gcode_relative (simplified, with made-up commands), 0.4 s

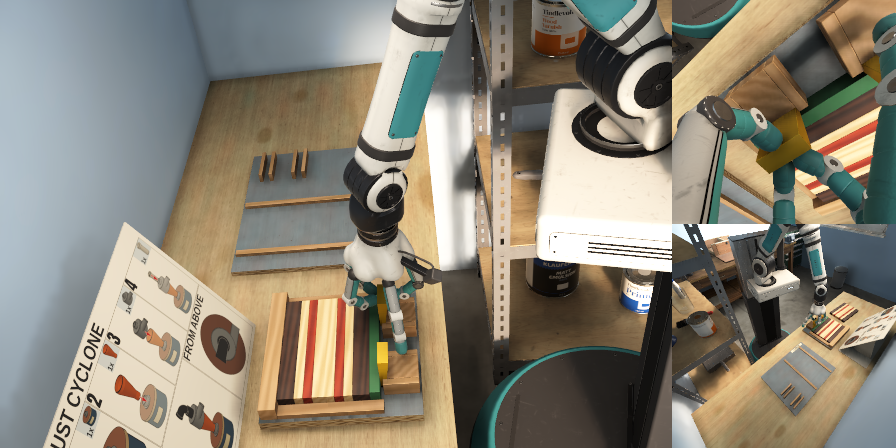R 401 203 88, 8 -3 -100, 97 22 7, 15, tips 0 -16 132, 97 -32 140, 9 12 133, -9 13 132, -98 -32 140. Base. Camera 115 982 985, 30 -69 -66, -95 -28 -14

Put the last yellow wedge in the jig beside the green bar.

G91 G1 X2.9 Y-2.5 Z-14.3 A2.5 B0.2 C-0.1 S13.7
M100 (thumb) 0.0 -2.6 0.8
M100 (middle) 1.0 2.5 1.1
M100 (ring) -0.8 1.6 0.7
